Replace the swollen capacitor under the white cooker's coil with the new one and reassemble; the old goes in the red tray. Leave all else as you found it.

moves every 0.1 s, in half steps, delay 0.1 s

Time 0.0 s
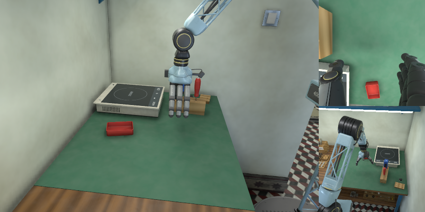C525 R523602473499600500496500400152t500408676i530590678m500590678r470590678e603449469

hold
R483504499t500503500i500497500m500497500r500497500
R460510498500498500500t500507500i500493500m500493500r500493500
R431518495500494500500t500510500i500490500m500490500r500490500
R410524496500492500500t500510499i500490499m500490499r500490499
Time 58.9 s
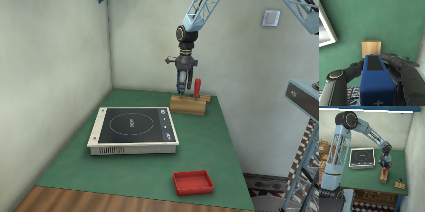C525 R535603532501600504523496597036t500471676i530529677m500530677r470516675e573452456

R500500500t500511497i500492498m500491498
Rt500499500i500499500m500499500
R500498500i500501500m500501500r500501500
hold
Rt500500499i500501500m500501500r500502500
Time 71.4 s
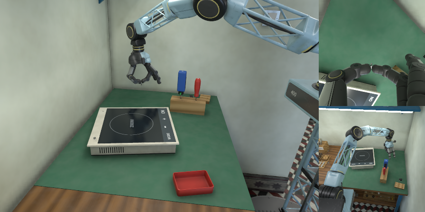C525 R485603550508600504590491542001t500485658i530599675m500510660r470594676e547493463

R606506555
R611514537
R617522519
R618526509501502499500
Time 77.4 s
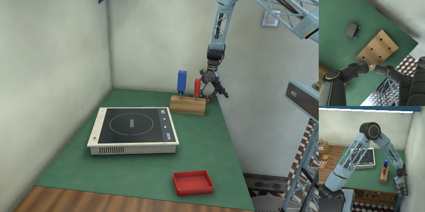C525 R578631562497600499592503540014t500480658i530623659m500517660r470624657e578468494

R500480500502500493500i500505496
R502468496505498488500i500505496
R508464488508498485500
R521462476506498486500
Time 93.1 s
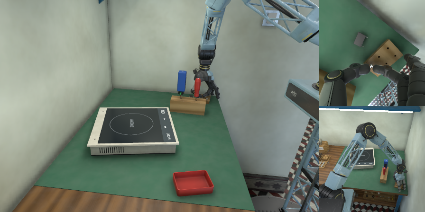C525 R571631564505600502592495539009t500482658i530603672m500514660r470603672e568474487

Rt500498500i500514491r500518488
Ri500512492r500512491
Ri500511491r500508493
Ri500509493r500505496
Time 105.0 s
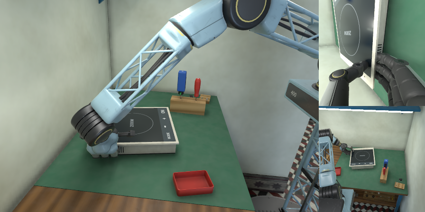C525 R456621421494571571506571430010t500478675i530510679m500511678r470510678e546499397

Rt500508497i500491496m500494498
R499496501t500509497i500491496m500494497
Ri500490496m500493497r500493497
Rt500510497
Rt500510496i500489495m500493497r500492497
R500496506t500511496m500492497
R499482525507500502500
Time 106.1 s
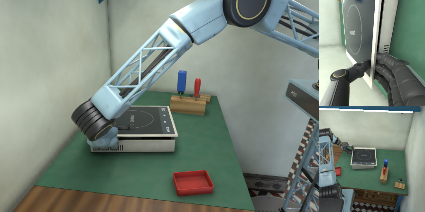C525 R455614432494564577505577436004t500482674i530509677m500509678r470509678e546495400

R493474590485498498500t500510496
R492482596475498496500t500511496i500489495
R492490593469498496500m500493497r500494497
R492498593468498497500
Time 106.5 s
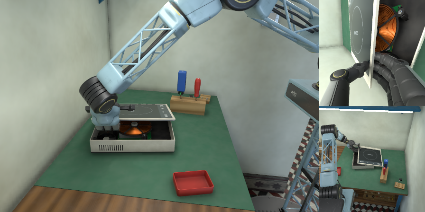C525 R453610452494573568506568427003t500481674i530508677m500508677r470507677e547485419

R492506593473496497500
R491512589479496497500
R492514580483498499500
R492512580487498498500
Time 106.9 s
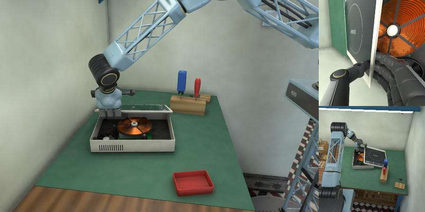C525 R451612470495584553509554416004t500482673i530509678m500509678r470508677e547483438

R493512576490498498500t500510497i500486494r500492497
R494512562
R498508545496498501500
R500502524t500509497i500484493m500490495r500491496
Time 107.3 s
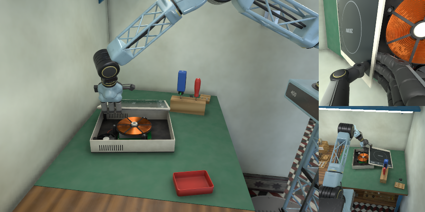C525 R449614486495587549509549413005t500482673i530511678m500510678r470509678e547486447

R501500510497498500500
hold
hold
R500504518499498499500
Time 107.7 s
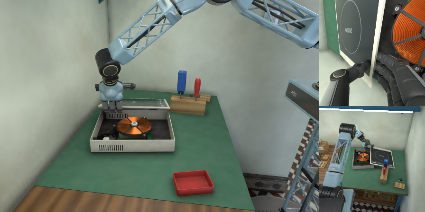C525 R450615487495587548509549413005t500482673i530510678m500510678r470509678e547486448

R500510535501498499500
R501520534506498500500e495516512
R501524516508498500500
R501516504
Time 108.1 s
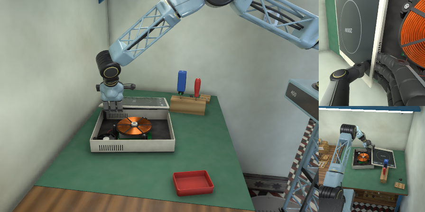C525 R450618493495585553509553416005t500482673i530510678m500510678r470509678e546490449

hold
Rt500515494i500490496m500492496r500491495
Ri500494498
hold
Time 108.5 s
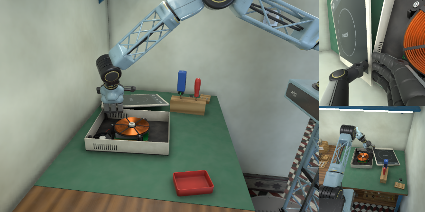C525 R450618493495584553509554416007t500479674i530508677m500509677r470508678e545490449

hold
R500504497i500493497
R500506494
R500508492
R502508490
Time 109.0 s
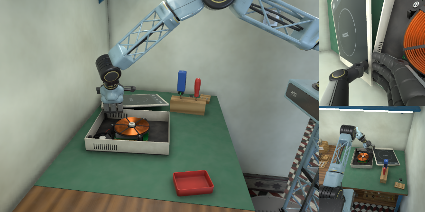C525 R450618493495584553509554416007t500479674i530508677m500509677r470508678e545490448

R503510489
R502512487
R502514487
R502514490
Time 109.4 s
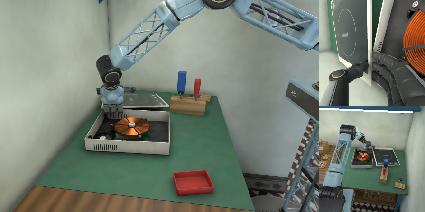C525 R450619492494584554509554416007t500478674i530508677m500508677r470507677e545490447

R503514492
hold
Ri500494498r500494497
hold
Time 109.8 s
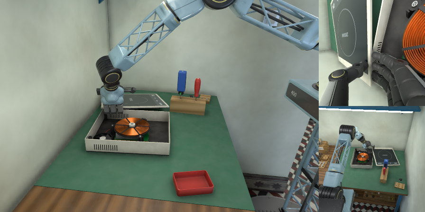C525 R450619491494584554509554417007t500478674i530508677m500508677r470507677e545490447

hold
R500506497
R499500501t500512496i500496498m500494498r500495498
R499498501t500504499i500499499m500498499r500498499
Rt500499500i500500499m500500499r500499500
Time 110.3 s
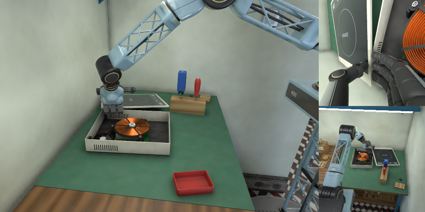C525 R450619491495584554509554416007t500479674i530508678m500509678r470508678e545490447

Ri500501500m500500499r500500499
R501500499t500498500m500500499r500500499
Rm500501500r500500499
Rt500497500i500503500m500503500r500502499
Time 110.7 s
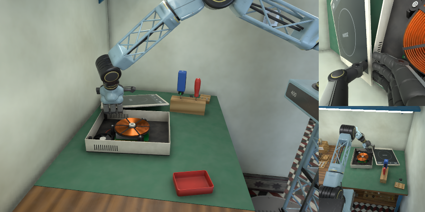C525 R450618491495585553510553416011t500476674i530509678m500510677r470510678e546490448

Rt500491501i500509500m500509500r500509499
Rt500486502i500514501m500514501r500516500
Rt500487502i500515501m500513501r500515501
R500498497t500494501m500509501r500509501
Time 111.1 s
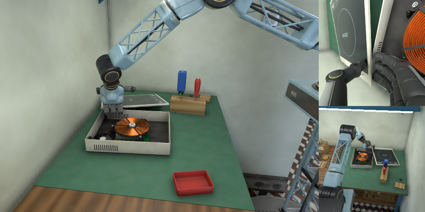C525 R450618491495585553510553416033t500465675i530521678m500522678r470523678e546490448

R504492478t500500501
R509482459t500503500
R509458462t500504500
R508438476t500501500i500499500m500499500r500499500
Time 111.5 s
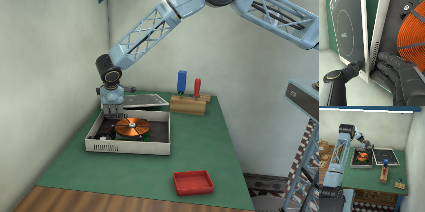C525 R451616486494585553510553416038t500465676i530526679m500526678r470526678e547485445

R520440471493502498500t500504500
R536454454487504498500t500505500
R556474433482506498500t500505500
R571492417476508497500t500501500r500499500
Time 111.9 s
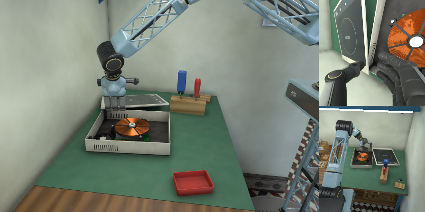C525 R457604477495588548508548413033t500469676i530526678m500525678r470525678e554473444

R577502412473508497500t500504499i500497499m500498499r500498499
R578506411470508497500t500502500i500500499m500501500r500501500
R578506411470508497500m500501500r500501500
R578506411472508496500i500502500
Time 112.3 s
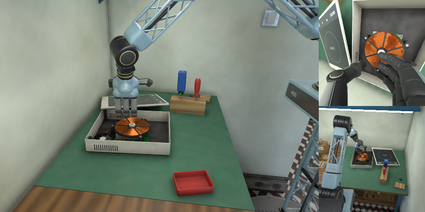C525 R473605458498595530504530405029t500472675i530524678m500525678r470525678e562461446

R578506411473508497500
R575506410472508499500
R569506419473508500500
R562506431477508499500
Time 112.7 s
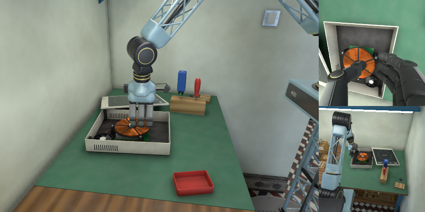C525 R491606436500600509498509400030t500472676i530526678m500526678r470525678e570453449

R547504447482506498500
R530504465487504498500
R515502484492502500500
hold
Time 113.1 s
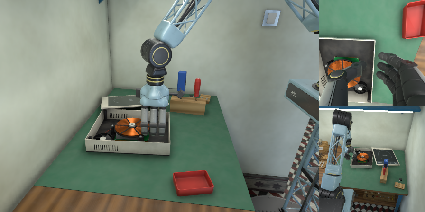C525 R499607427500600500495500400030t500472676i530526678m500526678r470525678e572451451

R500500500
hold
hold
hold
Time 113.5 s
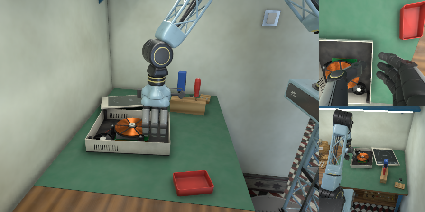C525 R499607427500600499495499400030t500472676i530526678m500526678r470525678e572451451

R501526499500498500500
R504554496500496500500
R502564496
R503556497503498500500
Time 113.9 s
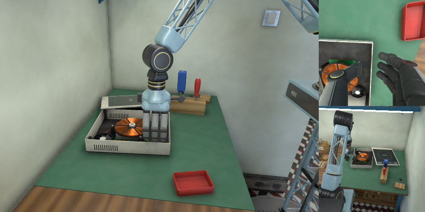C525 R499616427501600499496499400030t500472676i530526678m500526678r470525678e568456451

R503546497
R501536499
R500520500
hold
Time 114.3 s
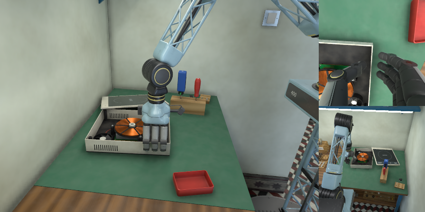C525 R499624426501600500497500400030t500472676i530526678m500526678r470525678e563461449

hold
hold
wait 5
Rt500503500i500497500m500497500r500497500
Rt500505500i500496500m500495500r500496500
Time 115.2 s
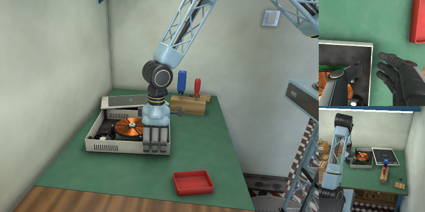C525 R499624426500600500497500400029t500473676i530525678m500525678r470525678e563461449

hold
Rt500505500i500496500m500495500r500496500
Rt500505500i500496500m500495500r500496500
Rt500505500i500496500m500495500r500496500
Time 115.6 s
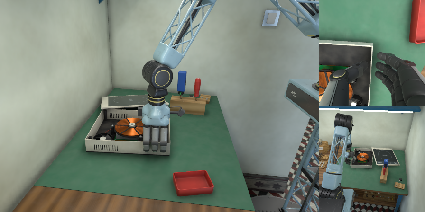C525 R499624426500600500497500400017t500479676i530520678m500519678r470520678e563461449

Rt500505500i500496500m500495500r500496500
Rt500505500i500496500m500495500r500496500
Rt500505500i500496500m500495500r500496500
Rt500505500i500496500m500495500r500496500
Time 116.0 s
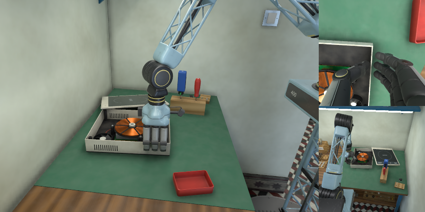C525 R499624426500600500497500400006t500484676i530516678m500513678r470515678e563461449

Rt500505500i500496500m500495500r500496500
Rt500499500i500496500m500495500r500496500
Ri500496500m500496500r500496500
Ri500496500m500500499r500496500
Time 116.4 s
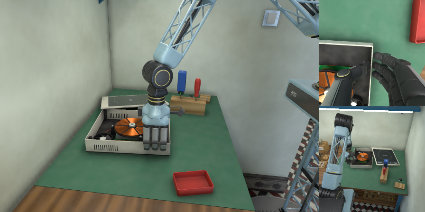C525 R499624426500600500497500400001t500484676i530511678m500509679r470510678e563460449

Ri500496500r500496500
R500500500t500503499i500500499m500498499r500500499
Rt500508497i500499499m500495499r500499499
Rt500512495i500497498m500493498r500497498
Rt500512495i500496498
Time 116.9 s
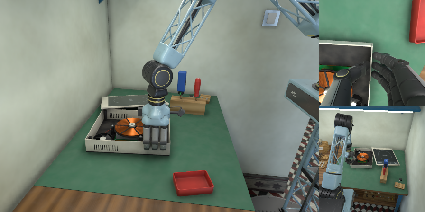C525 R499624426500600500497500400000t500486675i530509677m500508678r470509677e563461449

Rm500493498r500496499
Rt500510496
hold
Rm500493497
R503500503500498500500i500497499
R508500506500496500500
R515500511500494500500
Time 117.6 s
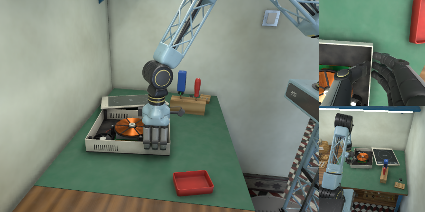C525 R500624427500600500499500400000t500487675i530509677m500508678r470508677e564460449

R519500515500494500500
R520500517500494500500
R519500518500494497500
R519500518500494497500
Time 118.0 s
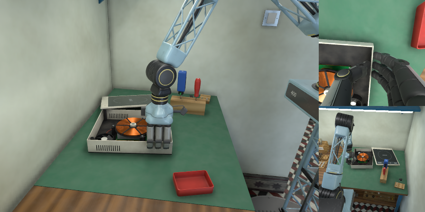C525 R503624429500600500503500400000t500487675i530510677m500508678r470508678e565459451

R519500518500494500500
R520500519500494500500
R520500519501494499500
R519500518501494499500
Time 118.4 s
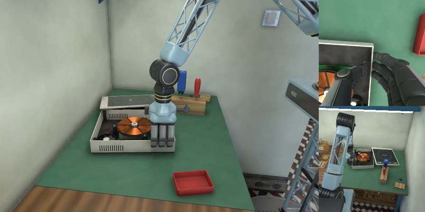C525 R506624431500600500508500400000t500487675i530510677m500509678r470509678e567458454

R519500518501494499500
R519500521501494499500t500508496i500495498m500491496r500495497
R517500519500494500500
R515500519500494500500
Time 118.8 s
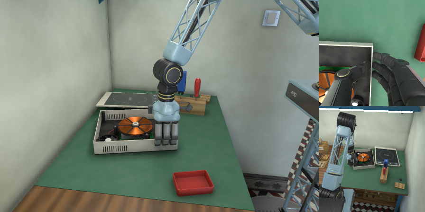C525 R509624434500600500513500401000t500487675i530509677m500508678r470509677e568457456

R516500521501496499500
R516500518501496499500
R516500518500494500500
R513500515
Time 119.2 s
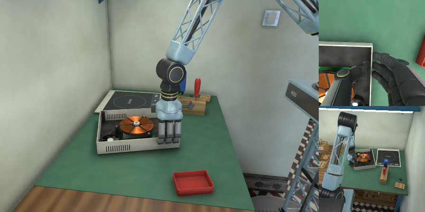C525 R511624437500600500517500402000t500487675i530509677m500508678r470509677e570456458

R509500510501498499500
hold
Rt500508497i500497499
hold
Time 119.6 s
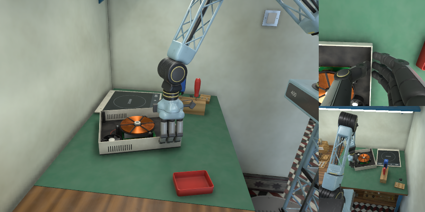C525 R512624438500600500518500402000t500487675i530508677m500508678r470509677e570456458

R499500499500502500500
R493500493500504500500
R488500487500506500500
R484500482500506500500
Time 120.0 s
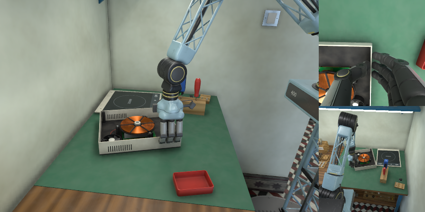C525 R512624437500600500516500401000t500486675i530508677m500508678r470509677e569456457

R484500479500506500500
R485500481500506500500
R485500481499506501500
R484500479500506503500
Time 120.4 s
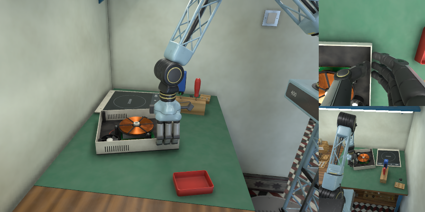C525 R509624433500600500511500401000t500486676i530508677m500507678r470508677e568457455

R483500481501506501500
R484500479500506500500
R488500487500506500500
R493500493
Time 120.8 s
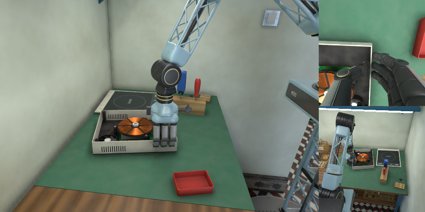C525 R507624430501600500507500400000t500486676i530508677m500507678r470508677e566458452

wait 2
Rt500510496i500499500r500497499
Rt500505498m500496498r500498499
Rt500499500i500499500m500499500r500499500
Ri500500499m500501500r500501500
